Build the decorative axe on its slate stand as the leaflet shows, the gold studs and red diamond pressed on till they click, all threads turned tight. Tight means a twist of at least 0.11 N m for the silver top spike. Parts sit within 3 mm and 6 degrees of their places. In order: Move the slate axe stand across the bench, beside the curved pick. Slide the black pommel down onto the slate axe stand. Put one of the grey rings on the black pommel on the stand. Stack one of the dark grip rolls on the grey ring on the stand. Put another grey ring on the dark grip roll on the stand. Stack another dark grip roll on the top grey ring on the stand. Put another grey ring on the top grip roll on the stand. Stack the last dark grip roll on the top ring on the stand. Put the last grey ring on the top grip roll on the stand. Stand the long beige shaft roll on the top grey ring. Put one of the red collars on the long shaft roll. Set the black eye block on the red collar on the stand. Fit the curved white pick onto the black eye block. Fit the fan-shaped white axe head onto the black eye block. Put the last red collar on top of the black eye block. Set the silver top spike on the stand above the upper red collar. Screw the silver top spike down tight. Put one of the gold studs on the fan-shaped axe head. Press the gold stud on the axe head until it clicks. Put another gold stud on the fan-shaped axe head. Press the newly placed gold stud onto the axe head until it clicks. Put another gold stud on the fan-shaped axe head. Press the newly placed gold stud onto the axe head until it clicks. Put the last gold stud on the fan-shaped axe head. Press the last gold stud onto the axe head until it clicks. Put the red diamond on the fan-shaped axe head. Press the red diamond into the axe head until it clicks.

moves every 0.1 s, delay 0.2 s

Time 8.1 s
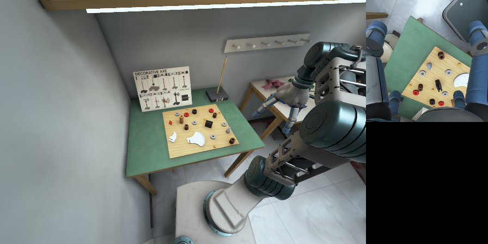C550 R612602348500600500400500500161t500407658i593500658m500593658r407500658e580546284

hold
R500497500
R500490500e500491500
R500482500e500482500
R500476500e500477500
R500474500e500478501
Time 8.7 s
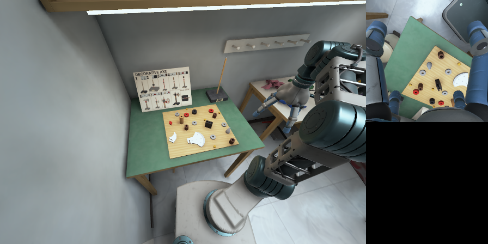C550 R612602348500600500400500500161t500407658i593500658m500593658r407500658e580546284

R499475500e500479501
R500480500e500479501
R500488500e501482500
Re501491500
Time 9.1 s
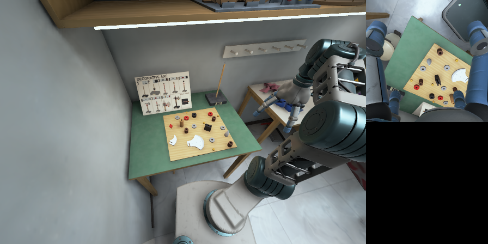C550 R612601348500600500400500500161t500407658i593500658m500593658r407500658e580546284

hold
hold
hold
R499502501t500501500i499500500m500499500r501500500
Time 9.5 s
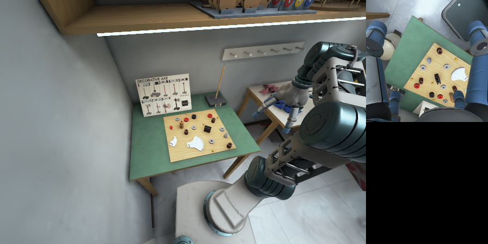C550 R612602348500600500400500500161t500407658i593500658m500593658r407500658e580546284

R497513508t500512500i488500500m500488500r512500500
R494526517
R490540526t500511500i489500500m500489500r511500500
R488548531t500510499i490500499m500490499r510500499
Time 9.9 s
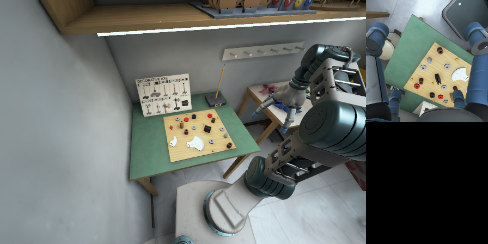C550 R611608352500600500400500500150t500416658i585500658m500585658r415500658e580546287

R487552533t500511500i489500500m500489500r511500500
R488550532t500511500i489500500m500489500r511500500
R490541526t500512500i489500500m500489500r511500500
R493529519t500511500i489500500m500489500r511500500
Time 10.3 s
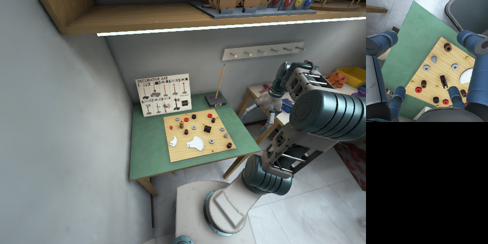C550 R606629365500600499400500500125t500429658i573500658m500573658r427500658e582548299

R496515510t500511500i489500500m500489500r511500500
Rt500512500i489500500m500489500r511500500
R500500500t500512500i489500500m500489500r511500500
Rt500512500i488500500m500489500r512500500
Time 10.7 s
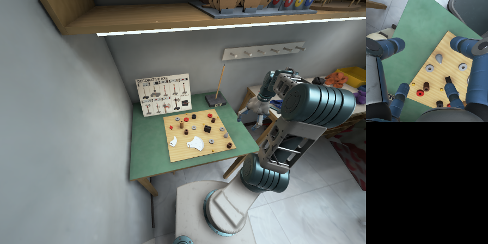C550 R604636370500600500400500500099t500443658i560500658m500560658r440500658e582549305

Rt500512500i488500500m500488500r512500500
Rt500505500i488500500m500488500r512500500
Rt500506500i493500500m500489500r507500500
Rt500504500i494500500m500494500r506500500
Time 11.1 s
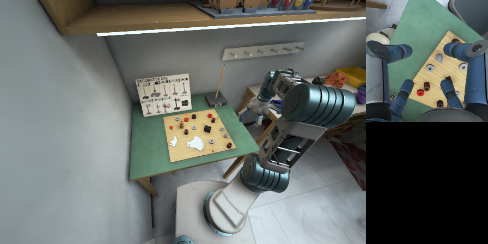C550 R604636370500600500400500500072t500457658i547500658m500547658r453500658e582549305

Rt500503499i496500499m500496499r504500499 B503500502
Rt500509497i486500496m500488496r514500496 B512500510
Rt500501500i498500500m500499500r502500500 B525500522
R499501503t500499501 B538501533
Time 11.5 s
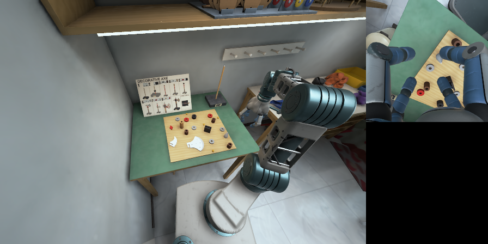C550 R604636370500600500400500501059t500461657i539500657m500539657r461500657e582549306

B548502542
R498500501 B555503548
Ri501500500m500501500r499500500 B559503550
B559503548
